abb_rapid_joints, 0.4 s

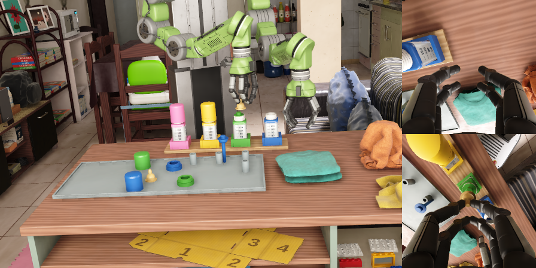R joints -27 -22 79 56 121 146 28, 434 -21 177, 0 0 -100, -50 87 0, 6, tips 18 -13 146, 18 9 146, -18 7 146, -18 -4 146. L joints -8 7 41 55 47 -131 -73, 553 132 99, 0 0 -100, 63 78 0, 33, tips 18 24 147, 18 -24 147, -18 -24 147, -18 24 147. Torso joints 759. Base. Camera 2003 -631 594, -92 26 -30, 30 95 -8
T_ROB_R: MoveAbsJ [-26.7,-22.1,78.7,55.7,120.8,146.5,27.8], vmax, fine, tool0;
T_ROB_R: g_MoveTo 6.0;
T_ROB_R: Set_thumb [18.5,-12.5,145.9];
T_ROB_R: Set_index [18.4,9.5,146.1];
T_ROB_R: Set_middle [-18.4,6.7,146.2];
T_ROB_R: Set_ring [-18.4,-4.2,146.2];
T_ROB_L: MoveAbsJ [-7.9,7.1,41.5,55.3,47.5,-130.6,-73.3], vmax, fine, tool0;
T_ROB_L: g_MoveTo 32.7;
T_ROB_L: Set_thumb [18.2,24.4,146.6];
T_ROB_L: Set_index [18.4,-24.3,146.9];
T_ROB_L: Set_middle [-18.4,-24.3,146.9];
T_ROB_L: Set_ring [-18.4,24.4,146.9];
Set_torso [758.8];
Set_base [0.0,0.0,0.0];

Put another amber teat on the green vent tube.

T_ROB_R: MoveAbsJ [-27.3,-24.9,78.0,58.8,121.5,145.6,29.0], vmax, fine, tool0;
T_ROB_R: g_MoveTo 0.0;
T_ROB_R: Set_thumb [18.5,-3.1,142.1];
T_ROB_R: Set_index [18.4,-4.4,140.2];
T_ROB_R: Set_middle [-18.4,-7.7,139.8];
T_ROB_R: Set_ring [-18.4,9.9,139.1];
T_ROB_L: MoveAbsJ [-7.9,7.0,41.6,55.3,47.5,-130.6,-73.3], vmax, fine, tool0;
T_ROB_L: g_MoveTo 33.0;
T_ROB_L: Set_thumb [18.2,24.5,146.8];
T_ROB_L: Set_index [18.4,-24.5,146.8];
T_ROB_L: Set_middle [-18.4,-23.9,146.9];
T_ROB_L: Set_ring [-18.4,24.0,146.8];
Set_base [0.0,-0.2,0.0];
